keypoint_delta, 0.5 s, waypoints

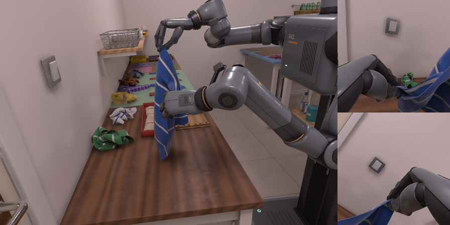R -35 107 801, -54 84 -4, -84 -54 -7, 0, tips 16 40 124, 24 51 125, 6 49 125, -13 48 121. L -13 270 636, -24 63 74, 97 19 15, 0, tips 16 -38 125, 24 -53 126, 6 -52 126, -13 -48 121. Base. Camera 1325, -3 41 91, 100 8 0

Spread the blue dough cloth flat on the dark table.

R506479488500500500500500500t505527488i499483492m500492496r500500500 L490549518526439541525444542t504467486i498519492m500510495r500500500 B500500500
